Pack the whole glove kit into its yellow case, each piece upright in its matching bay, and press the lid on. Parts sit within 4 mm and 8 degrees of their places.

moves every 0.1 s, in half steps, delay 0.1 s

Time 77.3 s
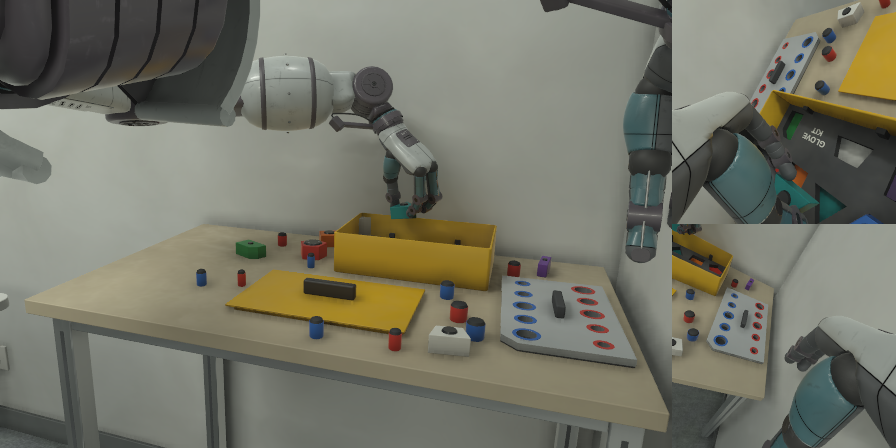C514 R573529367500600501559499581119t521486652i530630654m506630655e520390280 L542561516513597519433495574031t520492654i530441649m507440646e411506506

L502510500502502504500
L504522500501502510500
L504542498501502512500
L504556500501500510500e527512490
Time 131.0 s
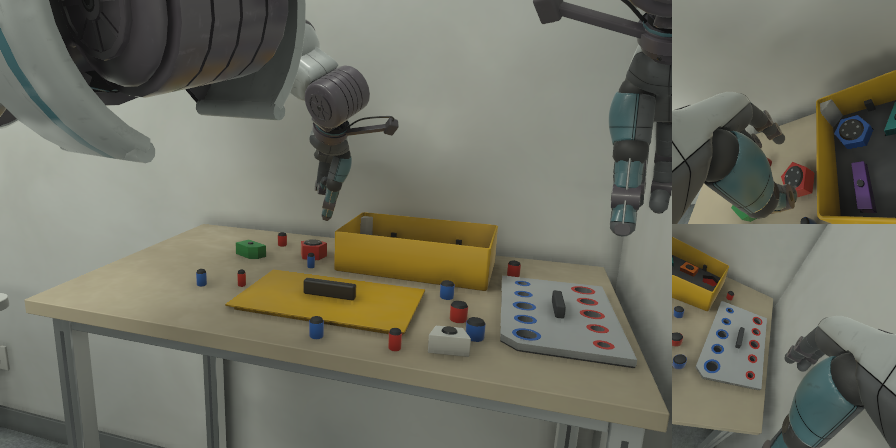C514 R580529386500600501559499581119t521486652i530630654m506630655e526390300 L500559513489599504508505400029t519461653i530379655m509445593e415448521

L473516514499538490500e402546527
L473520514501536490500e404546523
L473526514499534490500e406548517
L477530512499532492500e409556515
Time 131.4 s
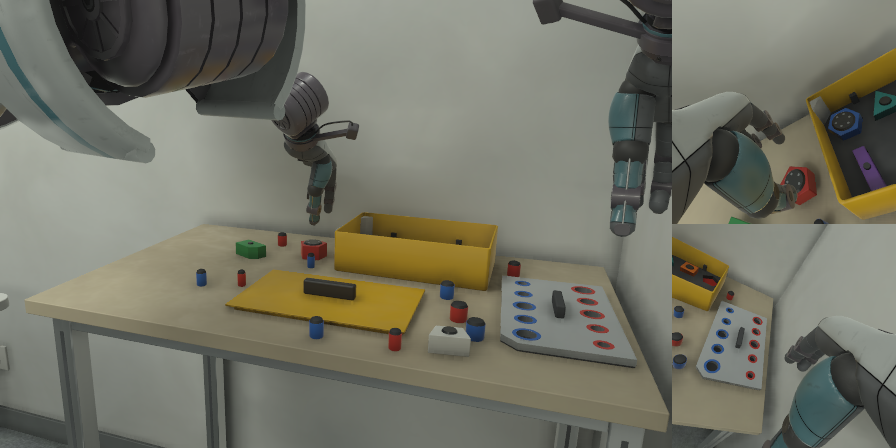C514 R580529386500600501558499581119t521486652i530630654m506630655e526390300 L494563516498600507478506403029t519461653i530379655m509445593e397456526

L483530509498524494500e431558511
L490528505498514496500e457548507
L496518502e478530504
hold
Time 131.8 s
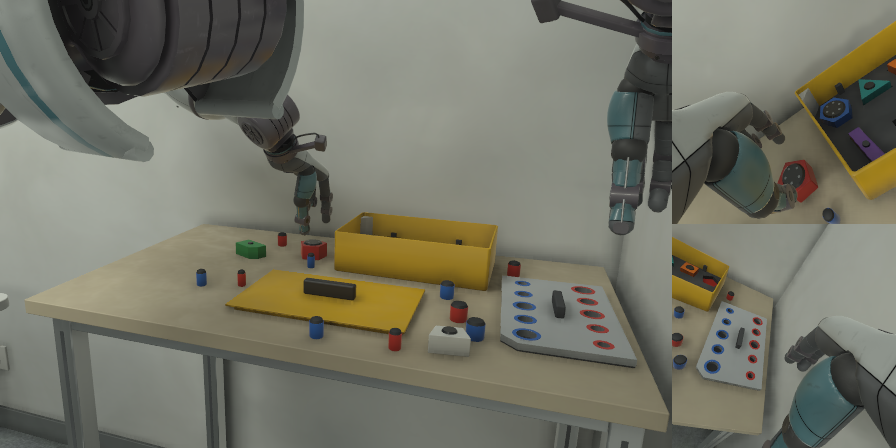C514 R579529386500600501559499581119t521486652i530630654m506630655e526390300 L491569518503600506461507408029t519461653i530379655m509445593e382466528

L502500500
hold
hold
hold
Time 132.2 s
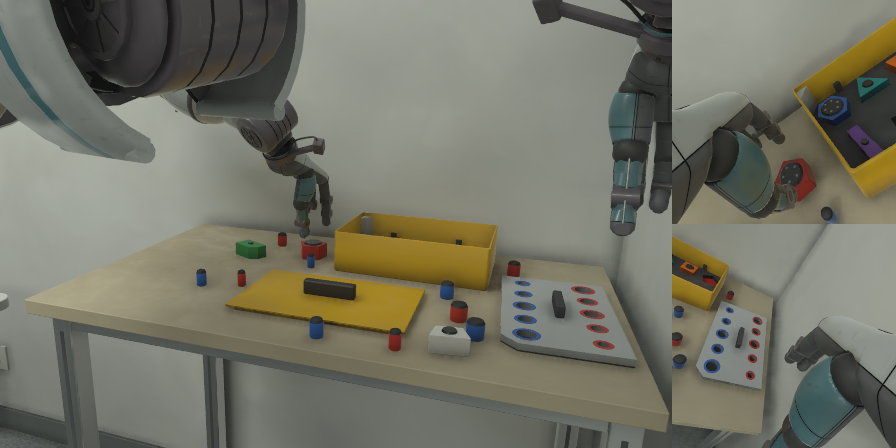C514 R580529386500600501559499581119t521486652i530630654m506630655e526390300 L491570518503600506461507408029t519461653i530379655m509445593e382468529

L498514502t500501500
L498526502500498500500
L496540500e510520505
L498544498e514526503
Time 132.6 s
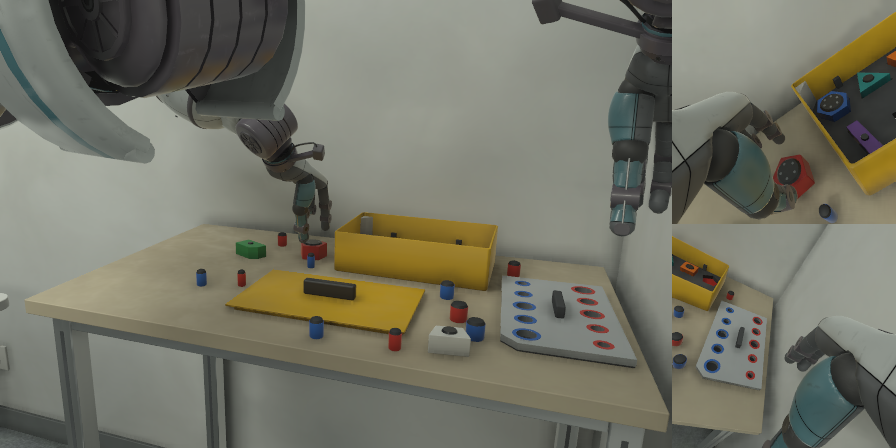C514 R580529386500600501559499581119t521486652i530630654m506630655e526390300 L490572518503600506462506408029t519462653i530379655m509445593e382469529

L498538494e508522505
L499526492e508516503
L496514494e506508500
hold
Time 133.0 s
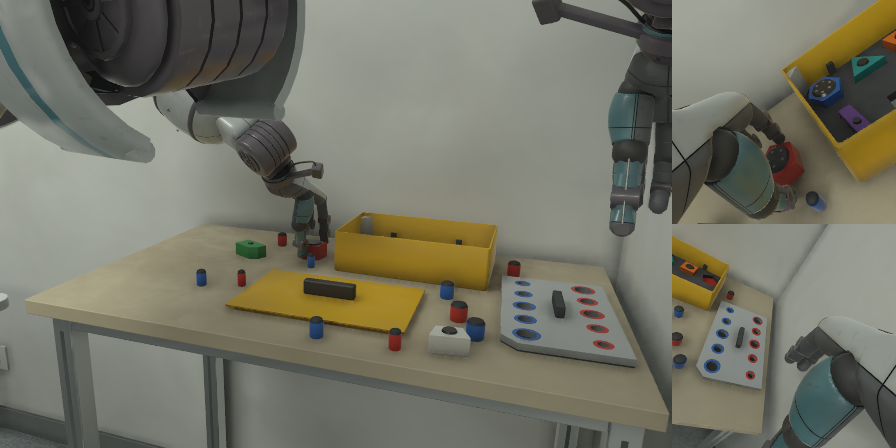C514 R580529386500600501559499581119t521486652i530630654m506630655e526390300 L490581517503600506462506408029t519462653i530379655m509445593e384474530

hold
hold
Lt501490498i500503500
hold
Lt501491498i500503500
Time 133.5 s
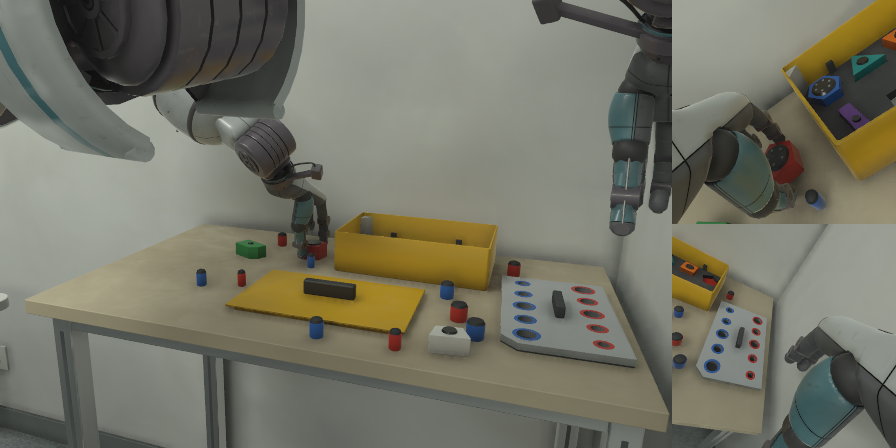C514 R580529386500600501559499581119t521486652i530630654m506630655e526390300 L490581517503600506462507408024t519457653i530381655m509445593e384474530

Lt502491498i501504500
Lt502491498i500504500
Lt502492498i500504500
Lt502491497i500506500
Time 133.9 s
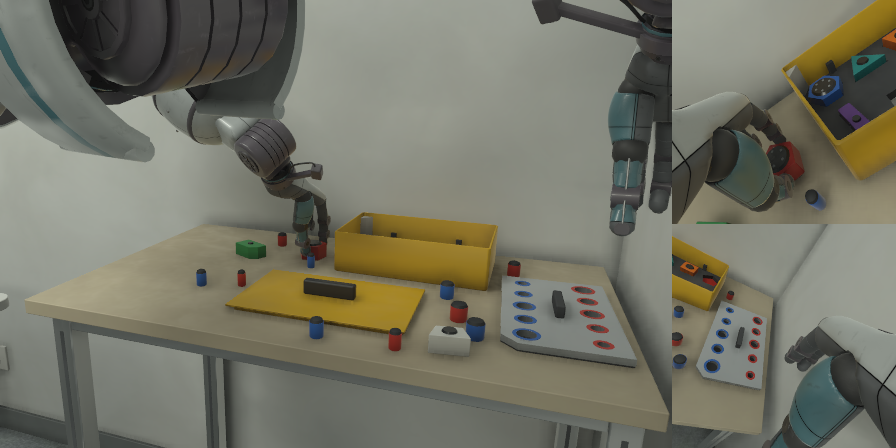C514 R580529386500600501559499581119t521486652i530630654m506630655e526390300 L490581517503600506462507408014t521448651i530384655m509445593e384474530

Lt501491497
Lt501491497
Lt501491497i499507501
Lt502491497
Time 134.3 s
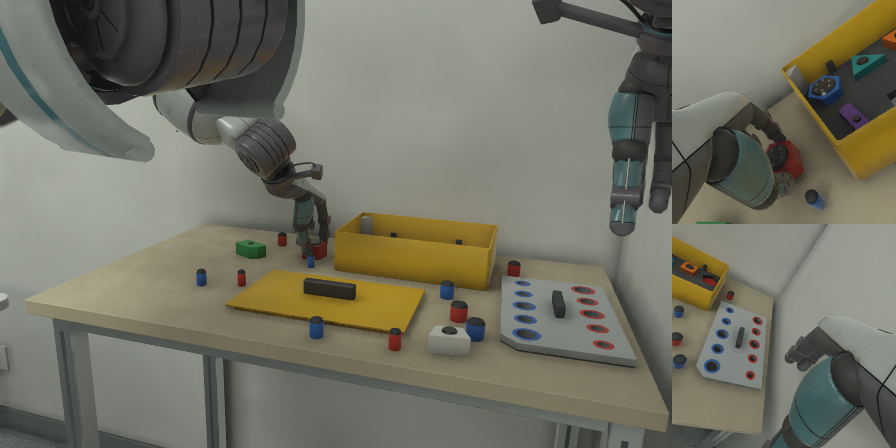C514 R580529386500600501559499581119t521486652i530630654m506630655e526390300 L490581517503600506462507408012t521446650i531383654m509445593e384474530

hold
L500498500
L500488500
L500476500
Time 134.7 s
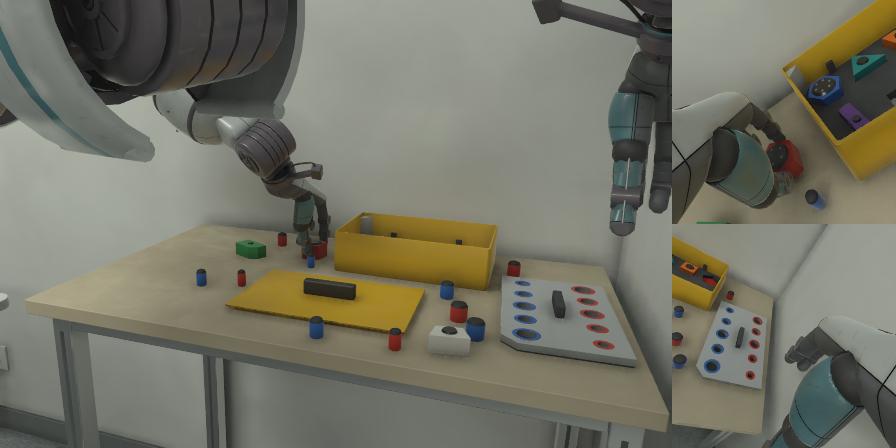C514 R580529386500600501559499581119t521486652i530630654m506630655e526390300 L490581517503600506462506408011t521445650i530382654m509445593e384474530

L500460500
L502444498e490466493
L512424497e492452493
L524410496e501446492
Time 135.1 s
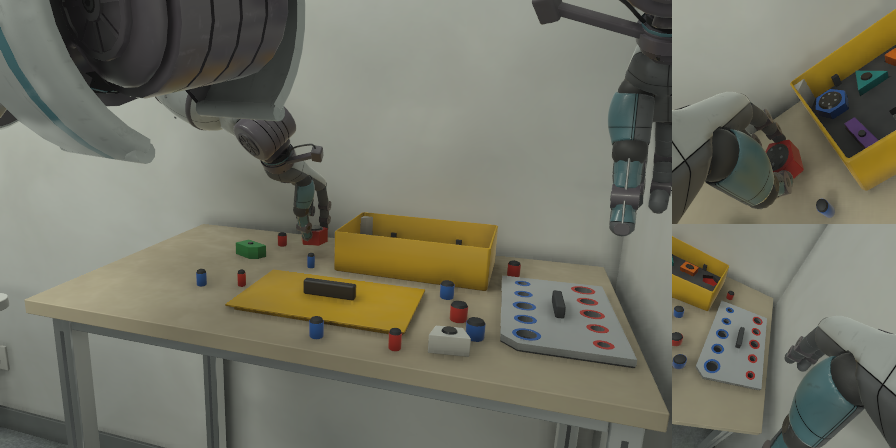C514 R580529386500600501559499581119t521486652i530630654m506630655e526390300 L490571516503600506462507408011t521445650i530382654m509445593e382470529

L545410493500502500500e523442490
L565424489500506500500e547452489
L587438488500508500500e571460489
L601456485500506500500e589474491
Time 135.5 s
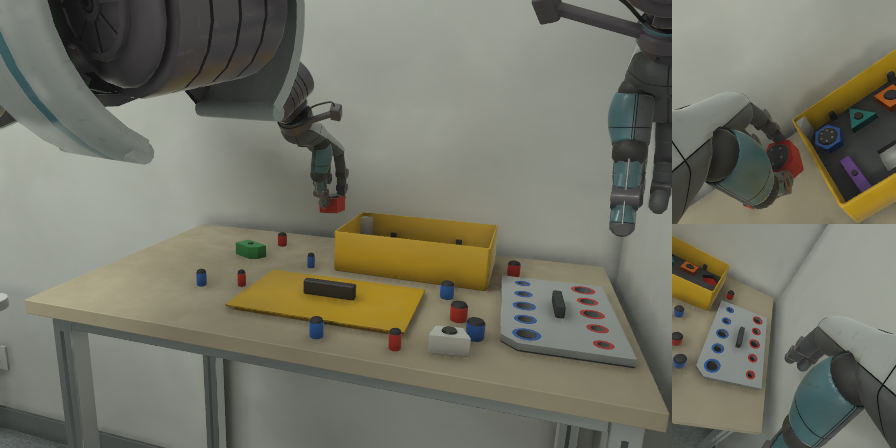C514 R580529386500600501559499581119t521486652i530630654m506630655e526390300 L501553515504600506460507409011t521445650i530382654m509445593e386459527

L609476484500508500500e599486489
L614488482502508500500e603496488
L614498482502508500500e603508486
L614510482500508498500e600514483
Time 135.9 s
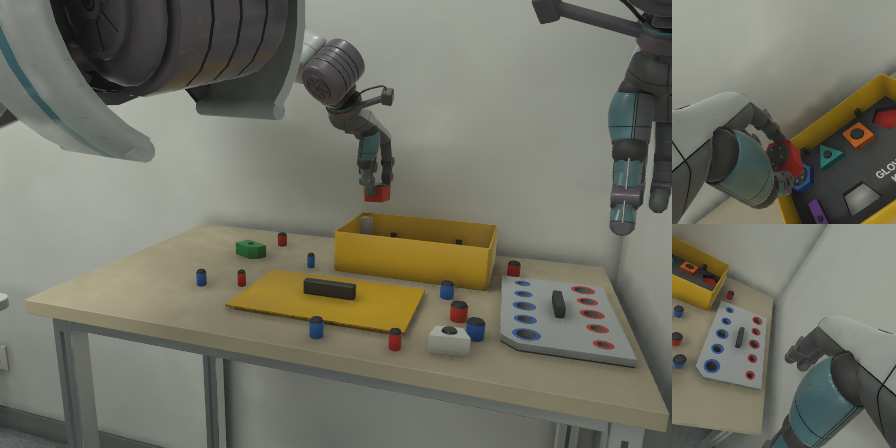C514 R580529386500600501559499581119t521486652i530630654m506630655e526390300 L521549512503600506455506411011t521445650i530382654m509445593e406455525

L612516482500508498500e598516479
L611518484500508498500e598522475
L610526482500508498500e594528473
L607526486502508498500e590532471
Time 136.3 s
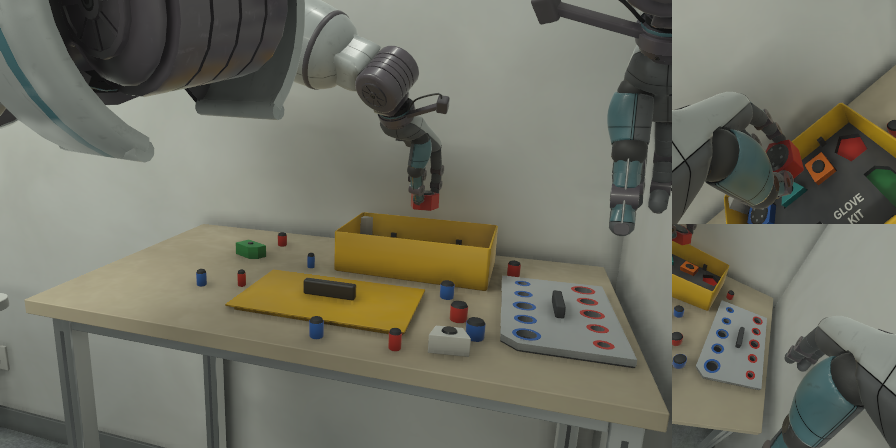C514 R580529386500600501559499581119t521486652i530630654m506630655e526390300 L544551508503600505450506413011t521445650i530382654m509445593e427458520

L593526487502508498500e578530472
L579522490e560528476
L557520492500504496500e546524481
L536516495
